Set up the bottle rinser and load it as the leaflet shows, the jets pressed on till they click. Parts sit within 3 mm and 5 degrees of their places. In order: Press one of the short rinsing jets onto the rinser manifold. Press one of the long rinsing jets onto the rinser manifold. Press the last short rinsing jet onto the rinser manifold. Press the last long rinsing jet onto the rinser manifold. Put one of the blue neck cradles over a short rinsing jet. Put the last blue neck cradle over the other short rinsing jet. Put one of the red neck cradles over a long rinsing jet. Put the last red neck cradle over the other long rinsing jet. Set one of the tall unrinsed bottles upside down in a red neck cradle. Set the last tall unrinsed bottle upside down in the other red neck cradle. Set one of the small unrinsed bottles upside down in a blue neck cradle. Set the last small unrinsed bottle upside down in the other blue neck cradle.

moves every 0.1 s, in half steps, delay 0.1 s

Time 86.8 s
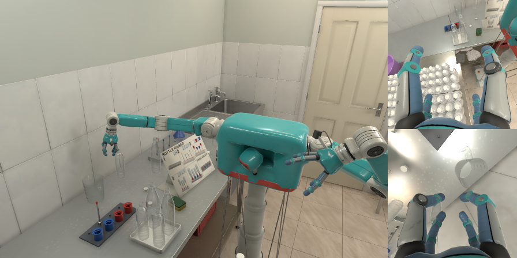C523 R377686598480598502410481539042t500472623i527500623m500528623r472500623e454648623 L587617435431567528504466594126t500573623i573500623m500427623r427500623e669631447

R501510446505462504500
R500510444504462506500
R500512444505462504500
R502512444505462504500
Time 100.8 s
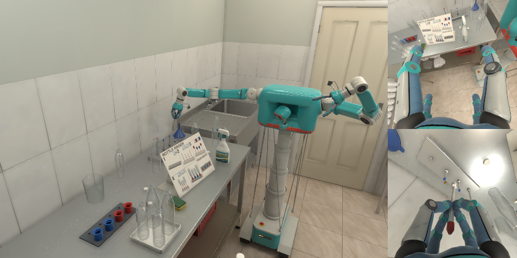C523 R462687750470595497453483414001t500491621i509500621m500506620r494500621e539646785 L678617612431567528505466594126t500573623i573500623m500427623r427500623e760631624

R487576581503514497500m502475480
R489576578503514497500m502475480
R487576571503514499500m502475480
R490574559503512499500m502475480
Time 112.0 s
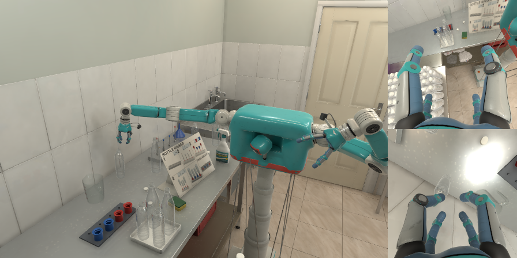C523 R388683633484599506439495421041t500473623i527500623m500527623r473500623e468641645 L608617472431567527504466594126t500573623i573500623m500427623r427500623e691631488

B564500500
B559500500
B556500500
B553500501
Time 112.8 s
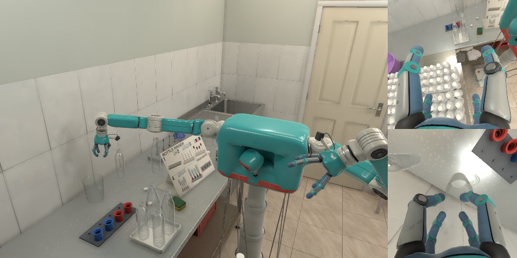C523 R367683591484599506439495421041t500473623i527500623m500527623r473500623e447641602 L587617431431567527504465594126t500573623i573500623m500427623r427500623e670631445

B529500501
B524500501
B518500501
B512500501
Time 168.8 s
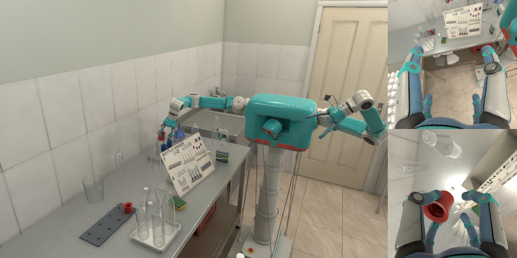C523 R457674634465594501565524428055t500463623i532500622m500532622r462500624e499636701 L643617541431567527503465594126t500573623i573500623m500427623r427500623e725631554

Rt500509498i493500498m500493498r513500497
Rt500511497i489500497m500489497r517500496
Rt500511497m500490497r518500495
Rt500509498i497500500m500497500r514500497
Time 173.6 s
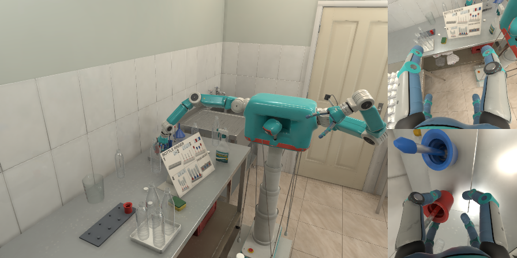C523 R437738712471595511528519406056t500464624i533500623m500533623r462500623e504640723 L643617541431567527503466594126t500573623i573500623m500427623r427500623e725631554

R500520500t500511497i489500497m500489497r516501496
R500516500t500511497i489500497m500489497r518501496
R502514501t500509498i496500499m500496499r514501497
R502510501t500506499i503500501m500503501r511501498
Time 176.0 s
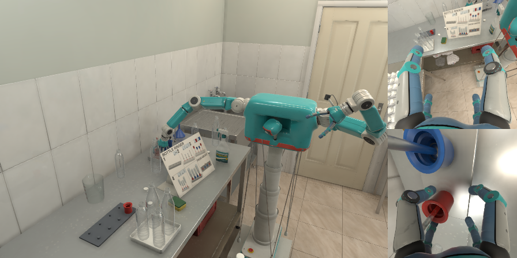C523 R437745712471595511528519406081t500453623i547500623m500547623r452500623e504646722 L643617541431567527503466594126t500573623i573500623m500427623r427500623e725631554

R510462498
R512444497
R514426498
R512408499
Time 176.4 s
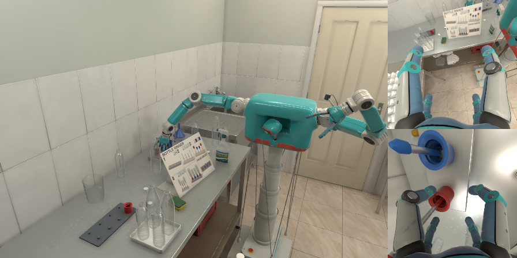C523 R439736711471595511528519406081t500453623i547500623m500547623r452500623e505639723 L643617541431567527503466594126t500573623i573500623m500427623r427500623e725631554

R506398501
R502396501
R500396500
R500396500
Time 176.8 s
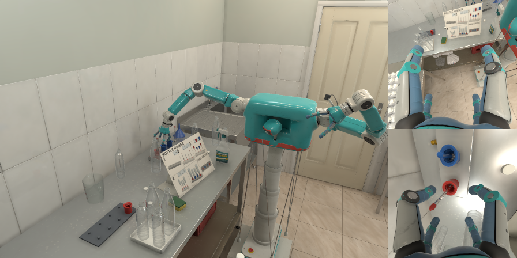C523 R440715711471595511528519406081t500453623i547500623m500547623r452500623e508621725 L643617541431567527503466594126t500573623i573500623m500427623r427500623e725631554

R499396502
R501396503
R501398503
R499398502
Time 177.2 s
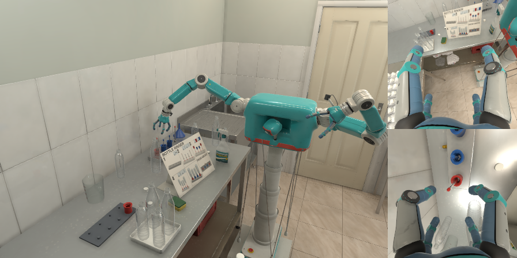C523 R440696711471595511528520406081t500453623i547500623m500547623r452500623e513607724 L643617541431567527503466594126t500573623i573500623m500427623r427500623e725631554

R499408502
R499420502
R500446500
R500472500
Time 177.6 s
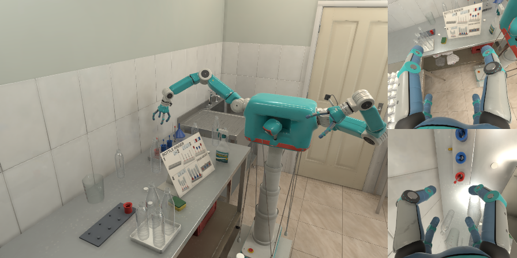C523 R440677711471595511528520406081t500453623i547500623m500547623r452500623e519598724 L643617541431567527503466594126t500573623i573500623m500427623r427500623e725631554

hold
hold
hold
hold
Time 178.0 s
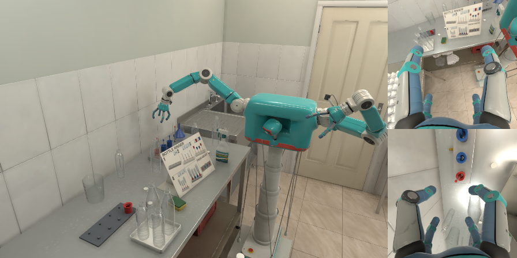C523 R440673711471595511528520406081t500453623i547500623m500547623r452500623e520597725 L643617541431567527503466594126t500573623i573500623m500427623r427500623e725631554

R501500503
hold
hold
hold
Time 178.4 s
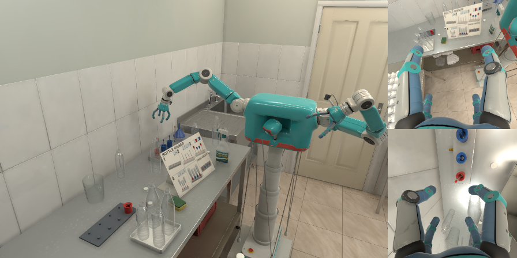C523 R440673711471595511528520406081t500453623i547500623m500547623r452500623e520597725 L643617541431567527503466594126t500573623i573500623m500427623r427500623e725631554

B502500500
B509500500
B520500500
R498500495500500500500 B531500500
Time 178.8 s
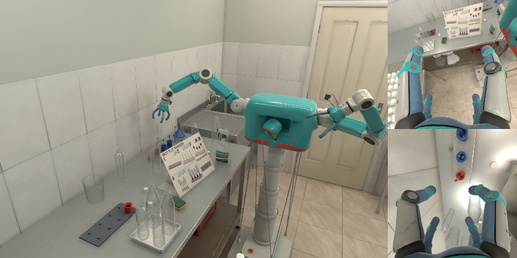C523 R439673710471595511528519406081t500453623i547500623m500547623r452500623e519597723 L643616541430567527503466594126t500573623i573500623m500427623r427500623e724631553

B541500499
B550500499
B557500499
B563500499
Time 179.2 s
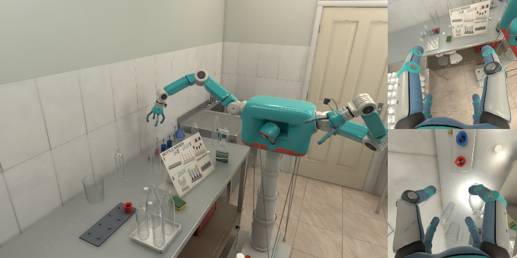C523 R430674692471595511528519406081t500453623i547500623m500547623r452500623e512597708 L634617522431567527503466594126t500573623i573500623m500427623r427500623e716631538

B566500498
B567500498
B567500498
B563499498
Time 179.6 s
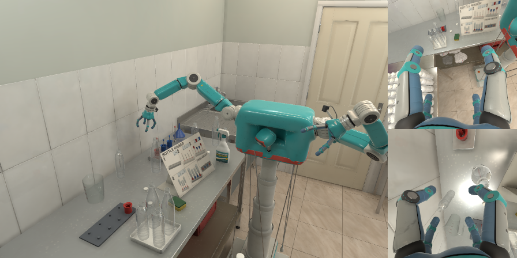C523 R419674670471595511528519406081t500453623i547500623m500547623r452500623e499597683 L622617500431567527503466594126t500573623i573500623m500427623r427500623e704631513

B558499498
B550499500
B542499502
B533499502
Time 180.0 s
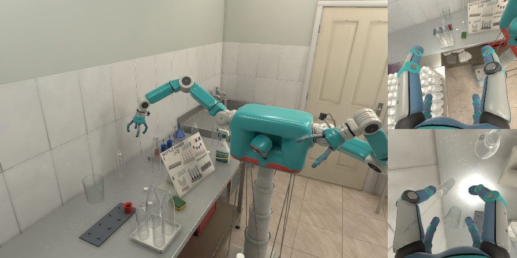C523 R407674647471595512527520406081t500453623i547500623m500547623r452500623e489597662 L609617475431567528504465594126t500573623i573500623m500427623r427500623e692631490

B521499503
B510499503
hold
R503496508
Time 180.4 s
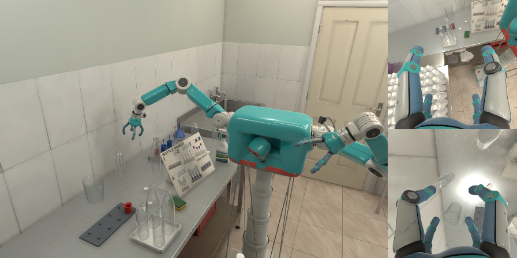C523 R404674640471595512527520406081t500453623i547500623m500547623r452500623e484597653 L606617468431567528504465594126t500573623i573500623m500427623r427500623e688631481

hold
hold
R502500481500494500500t500498500i503500500m500503500r498500500 B500500500
R506504466500488500500
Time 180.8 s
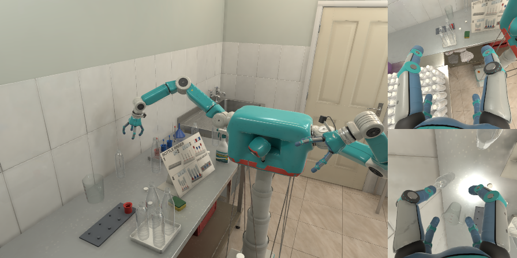C523 R404674639471595511527520406081t500453623i547500623m500547623r452500623e484597653 L606617468431567527504465594126t500573623i573500623m500427623r427500623e688631481

R512520444502486501500t500498500 L503496503
R514538428502484501500
R515550417502484501500
R514554414500484500500
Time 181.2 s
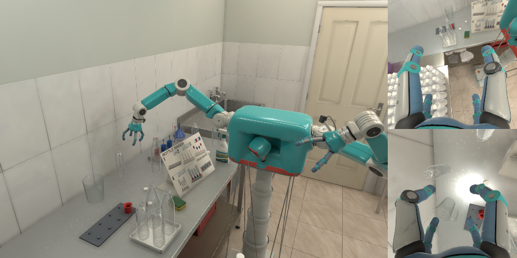C523 R406678628470595509536520409086t500451623i550500623m500550623r451500623e482600652 L606617469431567527504466594126t500573623i573500623m500427623r427500623e688631481

R514558414500484500500
R515558417502484501500
R515560417501486503500
R514560419499486502500
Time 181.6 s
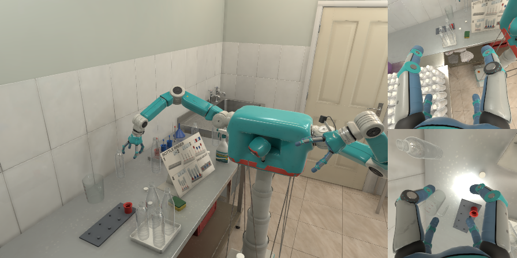C523 R408691610469595507547521414086t500450623i550500623m500550623r451500623e474612651 L606617469431567527504466594126t500573623i573500623m500427623r427500623e688631481

R514562419500486500500
R513562421502486501500
R513564421501486503500 L499498502
R515564421499486502500
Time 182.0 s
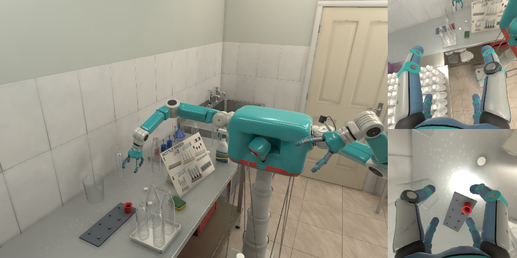C523 R411706590468595503557522421086t500450623i550500623m500550623r450500623e467633647 L606617469431567527504466594126t500573623i573500623m500427623r427500623e688631481

R514564423499484502500
R513566425501484503500
R513570427502486501500
R513570427502486501500
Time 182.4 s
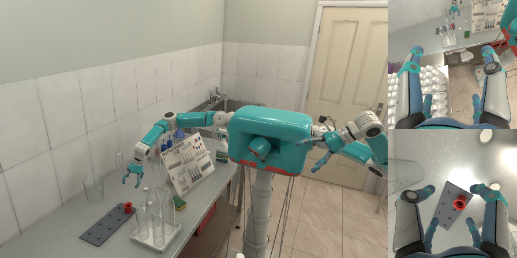C523 R414721573466594500565523428086t500450623i550500623m500550623r450500623e465650636 L606617469431567527504466594126t500573623i573500623m500427623r427500623e688631481

R512570433499486502500
R511568441499486502500
R508558462499490502500
R505542478499492502500
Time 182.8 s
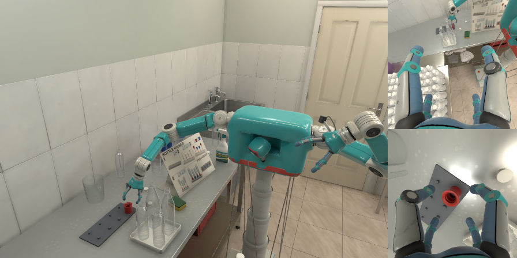C523 R416736559466594497572524434086t500450623i550500623m500550623r450500623e466663622 L606617469431567527504466594126t500573623i573500623m500427623r427500623e688631481

R502522495
R501504498
hold
hold
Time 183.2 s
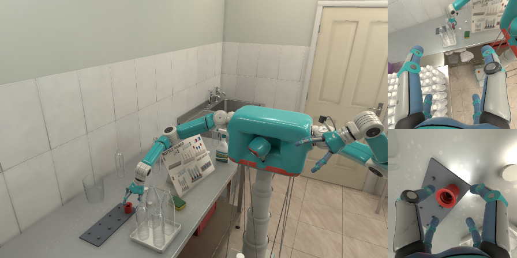C523 R416741557466594496573524436086t500450623i550500623m500550623r450500623e467667619 L606617469431567527504466594126t500573623i573500623m500427623r427500623e688631481

hold
hold
R501496503
hold
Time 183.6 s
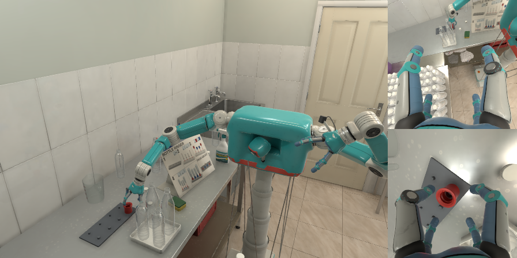C523 R416741557466594496573524436086t500450623i550500623m500550623r450500623e467667619 L606617469431567527504466594126t500573623i573500623m500427623r427500623e688631481

hold
hold
R502518505
R502540510
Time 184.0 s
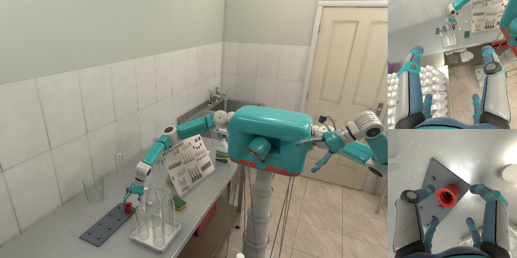C523 R416741557465594496573524436086t500450623i550500623m500550623r450500623e467667619 L606617469431567527504466594126t500573623i573500623m500427623r427500623e688631481

R503552508
R501544503502500501500
R502526501
R500506500 L504496502
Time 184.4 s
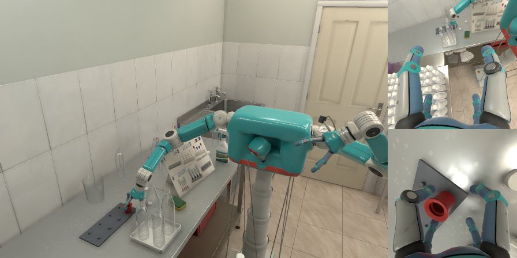C523 R416750558466594496573524436086t500450623i550500623m500550623r450500623e469672617 L606617469431567527504466594126t500573623i573500623m500427623r427500623e688631481

hold
hold
hold
hold
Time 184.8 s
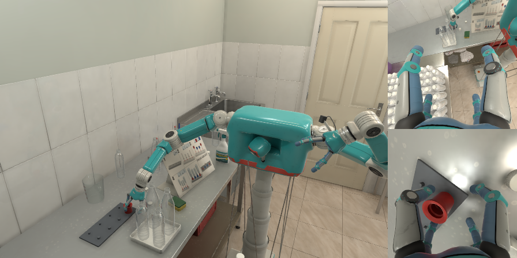C523 R416751558465594497573525436086t500450623i550500623m500550623r450500623e470672616 L606617469431567527504466594126t500573623i573500623m500427623r427500623e688631481

R500496500
R500496500 L501498503
hold
hold
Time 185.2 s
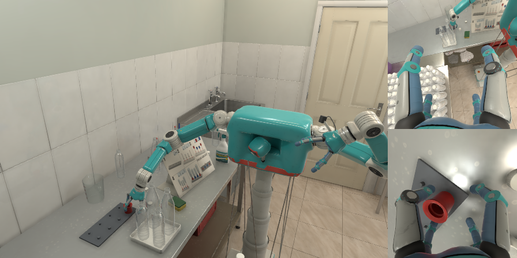C523 R416751558465594497573525436086t500450623i550500623m500550623r450500623e470672616 L606617469431567527504466594126t500573623i573500623m500427623r427500623e688631481

R500498500
hold
Rt500509500i491500500m500491500r508500500
Rt500512500i487500500m500487500r512500500
